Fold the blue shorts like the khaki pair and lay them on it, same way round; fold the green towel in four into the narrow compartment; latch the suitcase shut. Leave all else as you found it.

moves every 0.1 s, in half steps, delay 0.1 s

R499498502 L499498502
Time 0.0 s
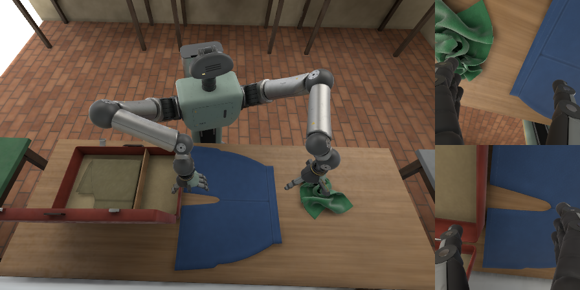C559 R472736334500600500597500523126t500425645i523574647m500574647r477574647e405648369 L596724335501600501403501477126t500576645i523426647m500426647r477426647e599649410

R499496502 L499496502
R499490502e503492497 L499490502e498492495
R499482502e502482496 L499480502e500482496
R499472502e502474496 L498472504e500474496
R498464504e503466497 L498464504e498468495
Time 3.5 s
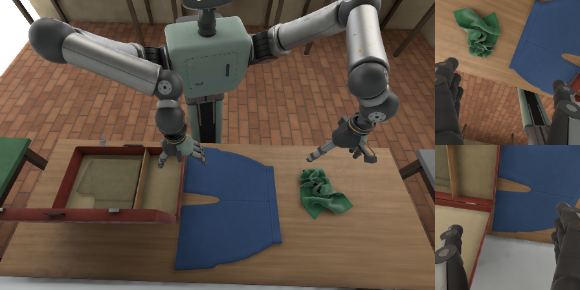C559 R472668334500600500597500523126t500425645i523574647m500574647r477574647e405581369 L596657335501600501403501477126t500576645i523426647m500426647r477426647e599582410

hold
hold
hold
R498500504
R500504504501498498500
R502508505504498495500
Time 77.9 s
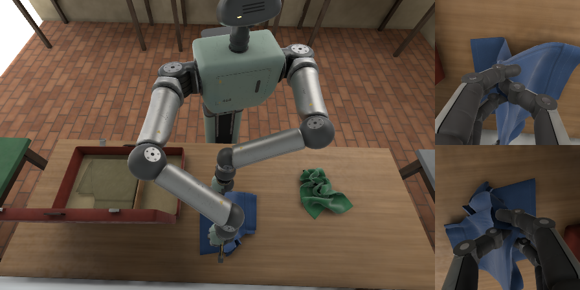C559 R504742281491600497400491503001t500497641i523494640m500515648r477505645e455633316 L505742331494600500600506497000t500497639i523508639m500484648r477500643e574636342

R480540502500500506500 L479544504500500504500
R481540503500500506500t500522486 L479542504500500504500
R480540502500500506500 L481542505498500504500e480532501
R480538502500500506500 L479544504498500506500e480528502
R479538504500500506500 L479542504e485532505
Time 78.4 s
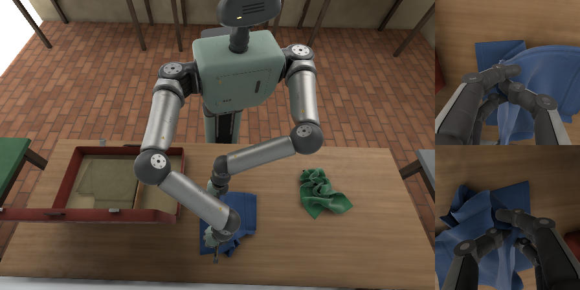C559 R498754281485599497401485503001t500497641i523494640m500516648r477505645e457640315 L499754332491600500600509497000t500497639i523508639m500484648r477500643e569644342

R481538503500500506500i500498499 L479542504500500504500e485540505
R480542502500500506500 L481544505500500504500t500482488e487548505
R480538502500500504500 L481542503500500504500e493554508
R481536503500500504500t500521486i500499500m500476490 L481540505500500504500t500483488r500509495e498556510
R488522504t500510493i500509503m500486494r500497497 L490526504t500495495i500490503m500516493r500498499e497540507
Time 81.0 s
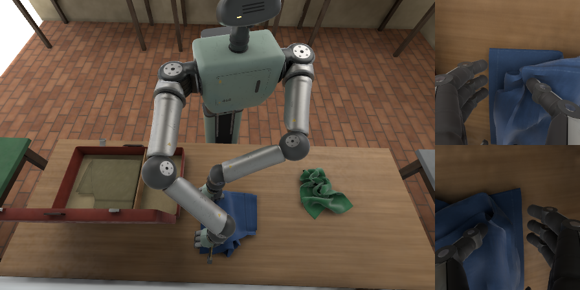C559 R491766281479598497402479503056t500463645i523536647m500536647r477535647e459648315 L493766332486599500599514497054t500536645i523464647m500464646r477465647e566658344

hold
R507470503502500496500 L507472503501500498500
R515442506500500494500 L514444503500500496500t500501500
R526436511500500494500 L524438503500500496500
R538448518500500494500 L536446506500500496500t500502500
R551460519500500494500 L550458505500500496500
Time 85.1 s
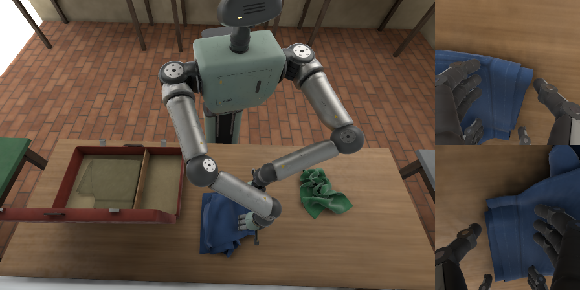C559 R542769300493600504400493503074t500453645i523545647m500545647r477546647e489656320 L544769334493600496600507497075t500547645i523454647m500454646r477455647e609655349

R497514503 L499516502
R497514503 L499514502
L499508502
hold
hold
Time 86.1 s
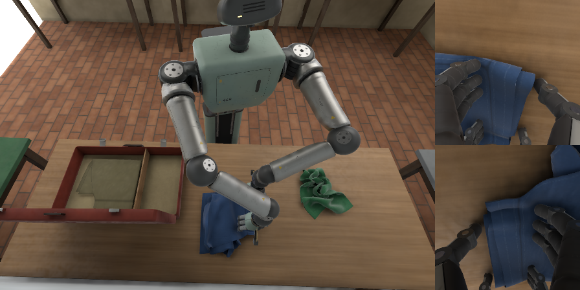C559 R542771300494600504400494502071t500454645i523545647m500543647r477544647e489658320 L544771334494600496600506497072t500546645i523455647m500456646r477456647e607656348

R490504503t500532493i500483498m500484498r500484498 L491502501t500468493i500517498m500517498r500516498
R490504503t500535488i500478496m500479496r500480496 L491502501t500465488i500522496m500522496r500521496
R492502503i500478497m500481497r500481497 L494500500t500473490i500521496m500520496r500520496
R494502504t500514496 L496500500t500486496i500515498m500514498r500514498
R494500504t500502503i500491500m500493500r500493500 L496500500t500498502i500508500m500508500r500507500
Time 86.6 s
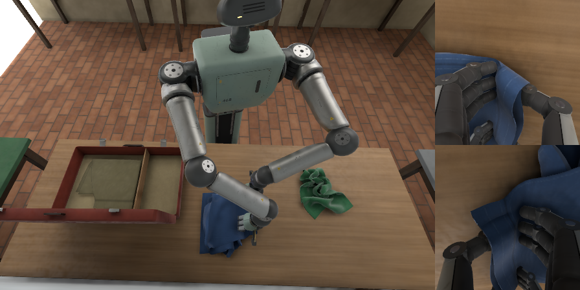C559 R540771300493600504400493503008t500494635i523520644m500519643r477519643e488658320 L542772333493600496600507497007t500506635i523481643m500481643r477482643e606656348

R495500502t500496505i500496501m500497501r500498501 L496498500t500504505i500503501m500503501r500502501
R495500502t500492506i500501502m500500502r500502502 L495498502t500508506i500499502m500499502r500498502
R492502503t500488506i500503502m500503502r500504502 L493500501t500512506i500496502m500496502r500496502
R492502503t500485505i500506502m500506502r500506502 L493500501t500515505i500493502m500493502r500493502
R492502503t500490504i500503502m500503502r500502502 L493500501t500510504i500496502m500497502r500497502
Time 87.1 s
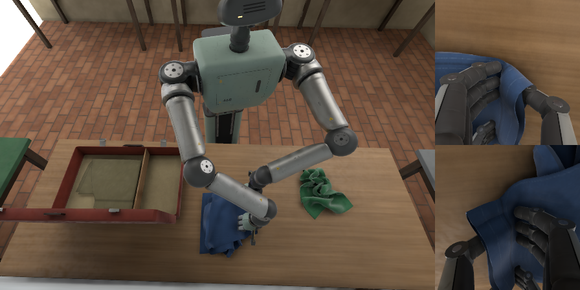C559 R539771300493600504400493503018t500484643i523518645m500519645r477520645e487657320 L540771333493600496600507497018t500517643i523481645m500481645r477481645e605657347

R493502501t500492503 L493502501t500508503i500497502m500497502r500498502
R491504501t500497502r500500501 L495502502t500503502
R490504503t500500501i500498501m500497500r500497500 L495502502t500500501i500502501m500502501r500503500
Rt500510497i500496499m500494498r500494498 L493504501t500489497i500505499m500506499r500506498
R490506503t500523490i500489497m500488496r500487496 L493504501t500477490i500512496m500512496r500513495
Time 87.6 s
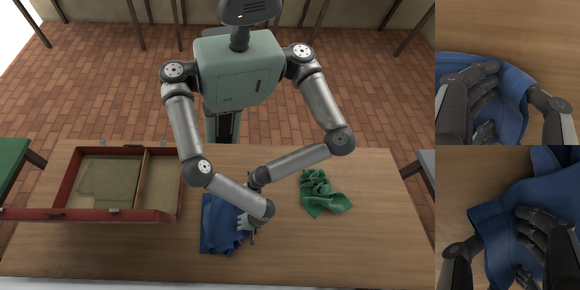C559 R538771300494600504400493502022t500479644i523518646m500519646r477520647e486657319 L539771333493600496600507497021t500520644i523481646m500481646r477481647e604657347

R488506502t500532483i500484494m500483493r500482493 L493504501t500468482i500517493m500517493r500518493
R490502503i500486495m500485495 L495502502t500474485m500516494
R493502501t500520489i500489496m500485495r500488496 L495500502t500481489i500511497r500511497
R493502501i500491497m500483495 L495500502t500481489m500515495
R493504501m500482494r500491497 L495500502m500516495r500509497
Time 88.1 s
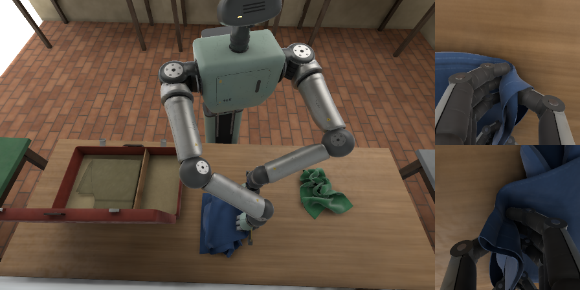C559 R536771300493600504400493503003t500495639i523507642m500516645r477508643e484657319 L538772333493600496600507497002t500506640i523494642m500486645r477493643e603657347

R491504501t500518490 L494502504t500480488i500507497
R490504503t500519489i500493497m500481493r500491496 L494502504t500479487i500507497m500517494r500509496
R488504502 L494502504
R489504500r500491496 L494502504i500507497
Ri500494498 L495502502
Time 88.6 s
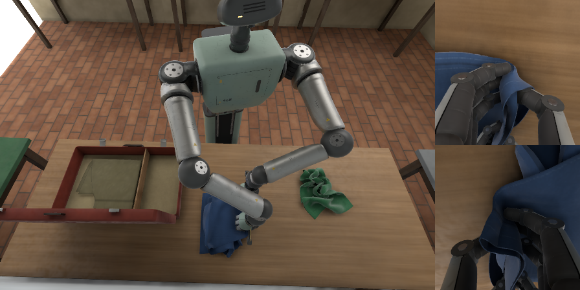C559 R535771301493600504400493502003t500496639i523504642m500516646r477506643e483656318 L536772333493600496600507497002t500506640i523495643m500486645r477494643e602657347

L497502503
Rt500519488r500491496
hold
Ri500495498m500480493r500490496 Lm500518494
hold
Li500507497
Rt500520488 Lt500478487r500509497
Ri500495498
Li500507497m500518493
L498502504t500477486i500508497r500510496
Ri500495498 Li500508496
R493502501 L498498504m500519492
R493484501 L498480504i500508496r500511495
R494462500501500498500m500479492r500490495 L497460503501500498500t500477485
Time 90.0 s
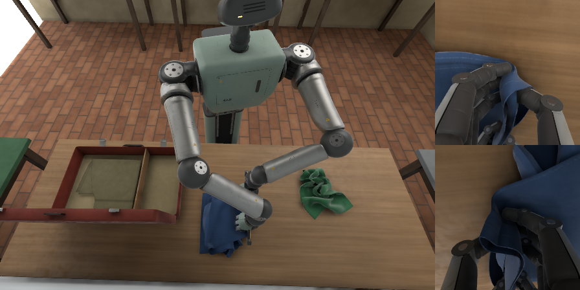C559 R535770301493600504400493502003t500496640i523502642m500516646r477506644e483656318 L536771333493600496600507497002t500505641i523496643m500486646r477495644e602657347

R496446500t500520488i500495498 L496446505i500508496e500460494
R497442503499500497500m500477491r500489495 L497444507499500497500m500520492
R497442503 L499444508
R497442501499502497500t500519488 L497446507502500496500
R498442499 L498446506
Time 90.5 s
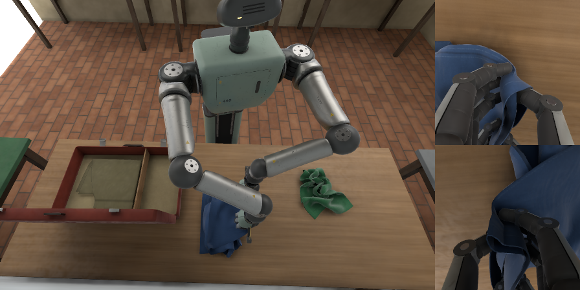C559 R534757301495600504400495502002t500498640i523498641m500517647r477506644e476647316 L536757334494600495600505497002t500505641i523497643m500486646r477495644e602646345

R496444500501500498500m500476491r500488495 L495446507501498498500
R496442500501500498500i500497499 L497446507499498497500
R495442502499500497500t500520487 L496446509
R497442503 L496446509501500498500
R496442500499502497500m500475490r500488494 L496446509502500496500e496460500
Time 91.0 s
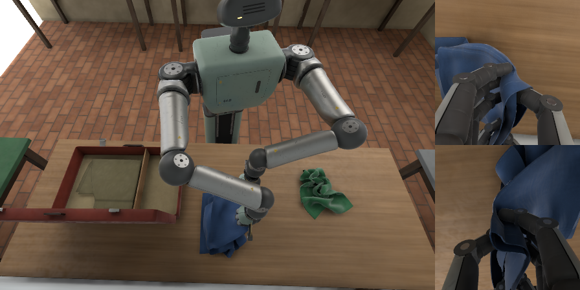C559 R533743302497600504400497502001t500498640i523497641m500517648r477505644e471638315 L535743334497600495600503497002t500505641i523497643m500486646r477495644e602638345

R496442500e488454502 L495446511e493460501
R495442502501500498500i500498499r500487494e491444505 L494446510501500498500e495462502
R497442503499500497500e489452506 L494446510501500498500e492454503
R495442502i500498499 L493446512501500498500e484442507
R493442501501500498500t500521487 L493446512501500498500e488446508
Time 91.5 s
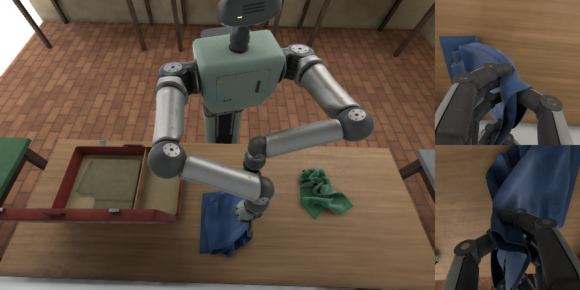C559 R533728303499600504400499502001t500498640i523497640m500517648r477505645e467626316 L533728336499600495600501497002t500505641i523497643m500486646r477495644e600624346

R493446501 L495450511501500498500
R496466500499502497500i500498499 L498470510
Rt500521486m500474489 L499488508
Rr500486493
R500496496i500498499
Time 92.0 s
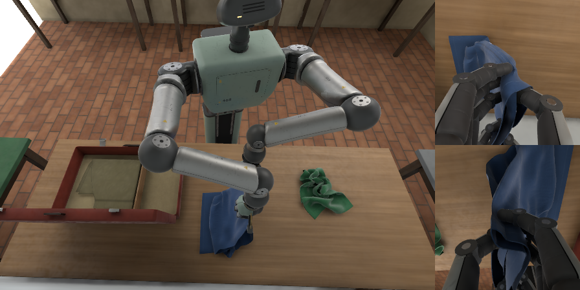C559 R532720304500600505400500503001t500498640i523496640m500517648r477506645e464622317 L532720337500600495600500497002t500505641i523497643m500486646r477495644e599619347

hold
hold
hold
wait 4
R501486498 L500486506
R500474500e504476506 L500474504
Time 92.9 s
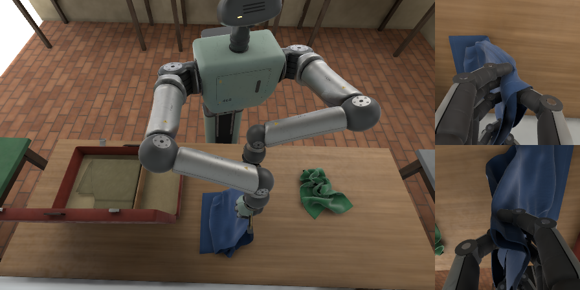C559 R532720304500600505400500503001t500498640i523495640m500517648r477506645e464622317 L533720337500600495600500497002t500505641i523497643m500486646r477495644e599618348

R499468502e505466509 L500470504e499474508
R499470502e503470508 L498472504e496470509
R499480502 L498482504
hold
hold
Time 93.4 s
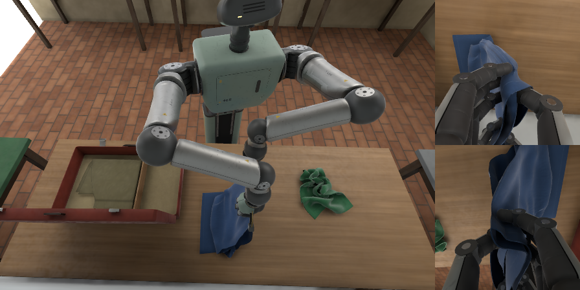C559 R532714305500600504400500503001t500499640i523495640m500517648r477505645e464616319 L532714337500600495600500497002t500505641i523497643m500486646r477495644e599613349

hold
R500496500
L498496504
R500486500e504492500 L498488504e498492499
R500474500e504478500 L498476504e498478499
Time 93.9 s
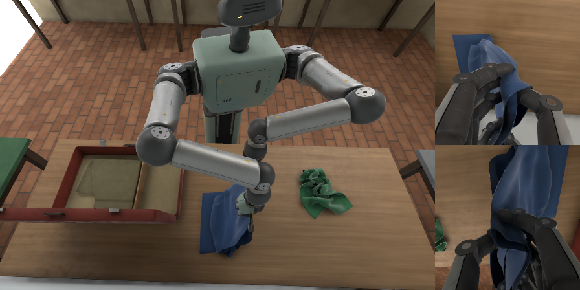C559 R532714304500600504400500503001t500499640i523495640m500517648r477505645e464616319 L532714336500600496600500497002t500505641i523497643m500486646r477495644e599613349

R500458500e504462500 L501462503e500464500
R499448502e502454501 L500450504e502456501
R499440502e501450503 L500442504e501452503
R500446500e502456501 L500448504e502456501
R500450500e504458500 L499452502e500458500
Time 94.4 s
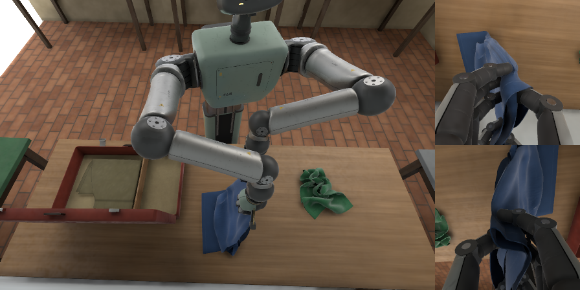C559 R532702304500600504400500503001t500499640i523495640m500517648r477505645e464603319 L533702336500600495600500497002t500505641i523497643m500486646r477495644e600600350

R500456500e504460500 L499458502e499460497
R500454500e504458500 L498456504e498460499
R500454500e503460499 L498456504e500460500
R499456502e503460499 L500458504e501462498
R499458502e504460500 L500460504e499462497
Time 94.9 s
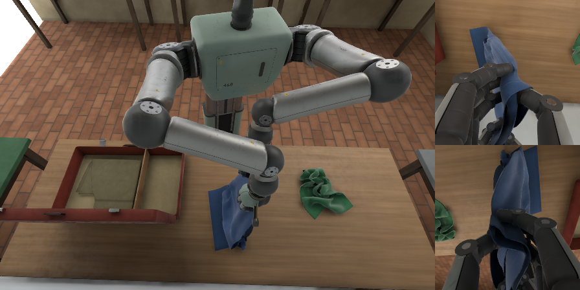C559 R532690304500600504400500503001t500499640i523495640m500517648r477505645e464591319 L532690336500600496600500497002t500505641i523497643m500486646r477495644e600588350

R500466500e505466498 L500468504e497466497
R500480500e505480498 L498482504e497482497
Re503494499
hold
hold
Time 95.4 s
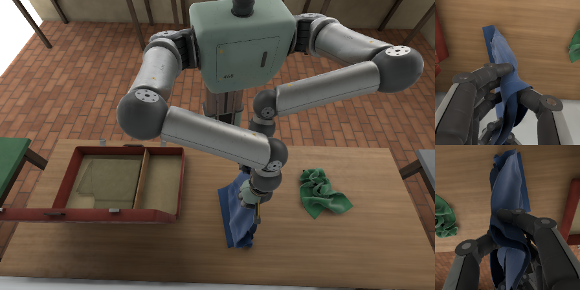C559 R532685304500600504400500503001t500499640i523495640m500517648r477505645e464586319 L532685336500600496600500497002t500505641i523497643m500486646r477495644e599584349

hold
hold
hold
R498494499 L501496503
R494484498499508497500 L502488501499506497500
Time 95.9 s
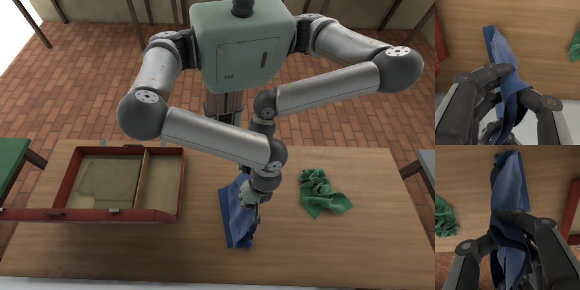C559 R532685304500600504400500503001t500499640i523495640m500517648r477505645e464586319 L532684336500600496600500497002t500505641i523497643m500486646r477495644e599583349

R488474497500514496500 L503478499500514496500
R484470496499516493500 L503472499500516494500e490472509
R484470498499518493500 L503472499499518493500e487462512
R484470496499520493500 L503472497499518493500e483456515
R486472497499520493500 L506472496499518493500e483462515
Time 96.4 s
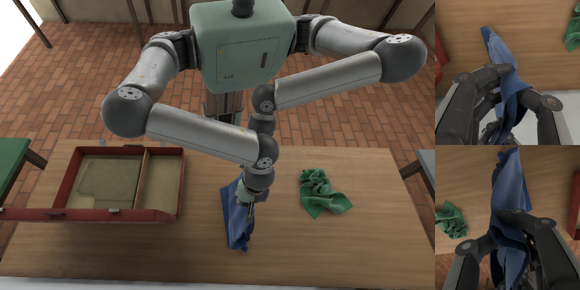C559 R528679303506600504402505517001t500499640i523495640m500517648r477505645e456585320 L534678335505600495598494482002t500505641i523497643m500486646r477495644e596575352

R486472497497518492500 L509474495499518493500e488472513
R488472497497518492500 L509476495499518493500
R488474497497520492500 L509476495497518492500
R488476497497520492500 L509478495497520492500
R488474497497520492500m500473489 L510478496497520492500i500507497
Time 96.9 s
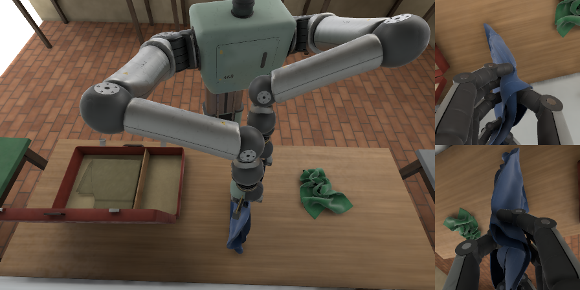C559 R525673303513599500406512532001t500499640i523495640m500517648r477505645e448584321 L536673333510599492594488468002t500505641i523498642m500486646r477495644e593569354

R487476499495522491500 L511478494497520492500
R489476500495522491500 L512480492496520490500
R490476498495522491500 L514480493496522490500t500477485
R489478500493522491500 L514480493493522491500e484468519
R491478501491522490500 L515480491493522491500e479458526
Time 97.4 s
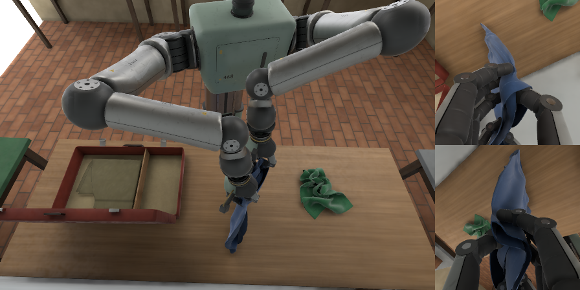C559 R523668302521598492416522550001t500499640i523495640m500517649r477505645e437584324 L539667329517597484583478450001t500504641i523498643m500486646r477496644e590562358

R491478501492522488500 L515480491494522489500i500507497m500521492r500510495e482466523
R491480501494524489500 L515482491493522491500e490478515
R493480501493524491500 L515484489491522490500e495484513
R496480500490522492500 L518482488491522490500
R496480500489524491500i500498499 L520482489491522490500
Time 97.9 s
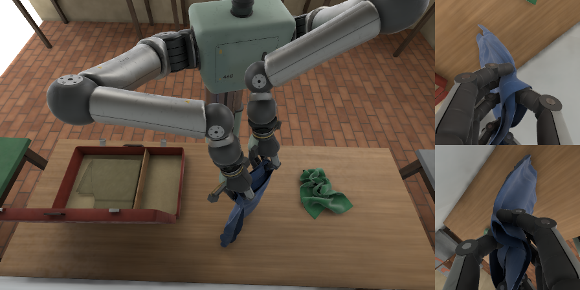C559 R521663302527594481430533564000t500499640i523495640m500517649r477505645e430584326 L542663325521594474569467436001t500504641i523499643m500486647r477496644e587555363

R495480502489524491500 L518482488490522492500i500507496
R494480504489524491500 L518484488489522491500
R496480505489524491500 L519484486489522491500
R497482503490524492500 L517482485490522492500
R497482503490524494500 L517484485490522494500
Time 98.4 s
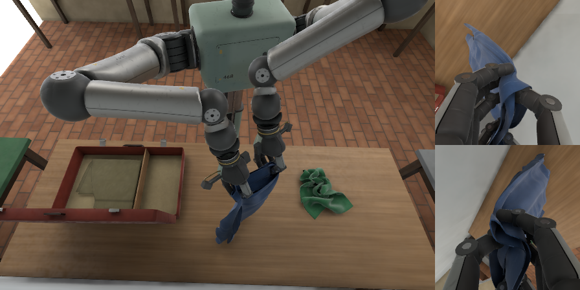C559 R520659302529590466448544573000t500499640i523495640m500517649r477505645e427583328 L546659320522590461551456426001t500504641i523499642m500486647r477496644e588552367

R498482504488524493500 L519484486488522493500
R500482504487522495500e514478502 L519484484488522493500
R500482506489522495500e522464505 L517484485489522495500
R500482506489524495500e529454508 L517484485489522495500e533502505
R501484507489524495500e537450511 L519484484489522495500
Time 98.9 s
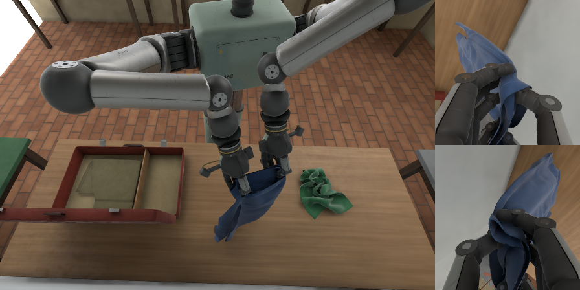C559 R520656302526585454465553577000t500499640i523495640m500517649r477505645e431578329 L548655316518585450535447423000t500504641i523499642m500486647r477496644e592550369

R504484506488524497500e546446510 L520486482489522495500
R504482506488522497500e552444515 L520486482489520495500
R504484506488522497500e559442520 L518486482488520497500i500506497
R504484506488524497500e566442523 L518484482488522497500
R506484507488524497500e574444526 L518484482488522497500
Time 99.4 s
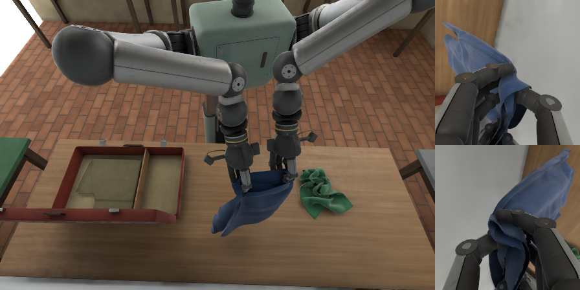C559 R522652303518579441483562577000t500499640i523495640m500517649r477505645e444563332 L552652310509579439517438423000t500504641i523499642m500486647r477496644e600550372

R508484507487522499500e578446532 L518486482487522499500
R508486507489522500500e582450538 L518486482487522499500
R509486506489524500500e587454542 L519486480487522499500
R508486507489522500500e580464541 L516486481489520500500
R502490505491514501500e551480527 L512490487492512499500
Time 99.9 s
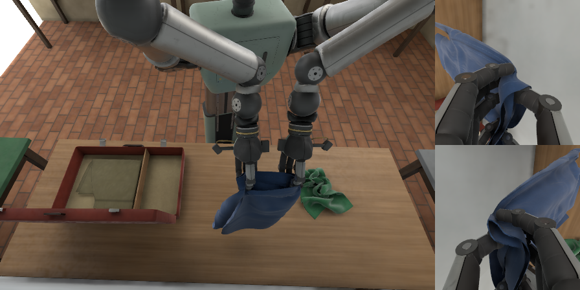C559 R525649304504572430500570572000t500499640i523495640m500517649r477505645e470547344 L556648304495572430500430428000t500504641i523499642m500486647r477496644e616554376

R497494503e518494509
hold
L497498497500500500500
R490498503500502500500
hold
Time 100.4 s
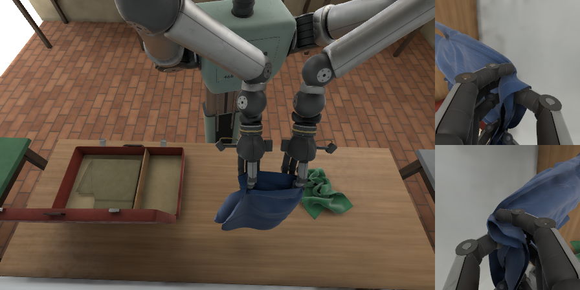C559 R525648304503571429502571571000t500499640i523495640m500517649r477505645e472546346 L556648303494571430498429429000t500504641i523499642m500486647r477496644e618555377

hold
L506496502
hold
hold
hold
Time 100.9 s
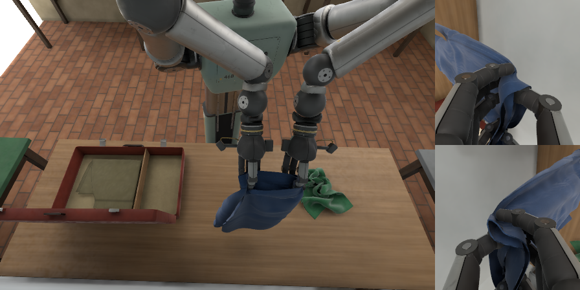C559 R525648304502571429502571571000t500499640i523495640m500517649r477505645e472546346 L556648304494571430498429429000t500504641i523499642m500486647r477496644e618555377

hold
hold
hold
hold
hold
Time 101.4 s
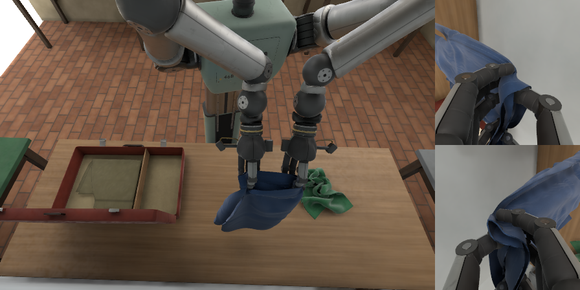C559 R525648304502571429502571571000t500499640i523495640m500517649r477505645e472546346 L556648304494571430498429429000t500504641i523499642m500486647r477496644e618555377

hold
hold
hold
hold
hold
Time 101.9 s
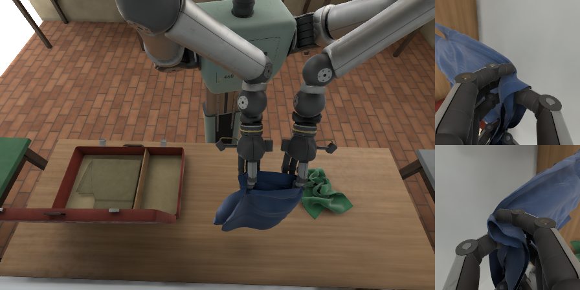C559 R525648304502571429502571571000t500499640i523495640m500517649r477505645e472546346 L556648304494571430498429429000t500504641i523499642m500486647r477496644e618555377

hold
hold
hold
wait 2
R493496501 L503498499
R494496500 L503498497 B499501499
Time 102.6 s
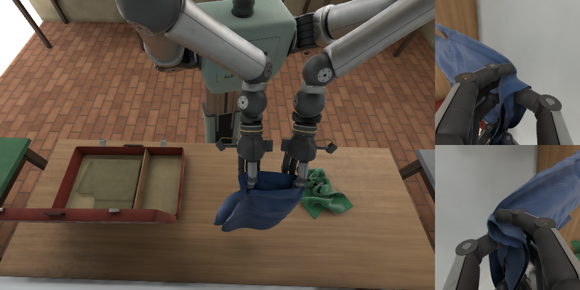C559 R525648304502571429502571571000t500499640i523495640m500517649r477505645e472546346 L556648304494571430498429429000t500504641i523499642m500486647r477496644e618555377

R494496498 L504496495 B498501499
R494498498500500500500 L504496495 B497502498
R496498498 L504496495 B496502498
R496496494 L505498493 B496502498
R497496492498498499500 L506498491500498500500 B495503498
